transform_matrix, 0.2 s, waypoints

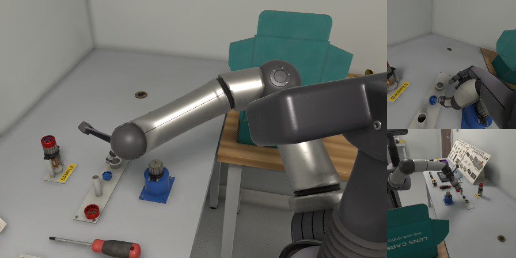R 559 -206 97, 56 6 -83, 9 -100 0, 22, tips 13 15 104, 13 63 105, 6 36 62, -8 33 55. Base. Camera 102 297 658, 36 -72 -60, -89 -45 1
matrix: 0.825 0.094 0.557 0.559 0.076 -0.996 0.056 -0.206 0.560 -0.004 -0.829 0.097; gripper: 0.022; thumb: 0.013 0.015 0.104; index: 0.013 0.063 0.105; middle: 0.006 0.036 0.062; ring: -0.008 0.033 0.055
base: 0.000 0.000 0.000

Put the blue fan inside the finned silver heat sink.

matrix: 0.743 0.120 0.658 0.571 0.088 -0.993 0.081 -0.202 0.663 -0.003 -0.748 0.064; thumb: 0.013 0.015 0.105; index: 0.013 0.064 0.106; ring: -0.008 0.034 0.055
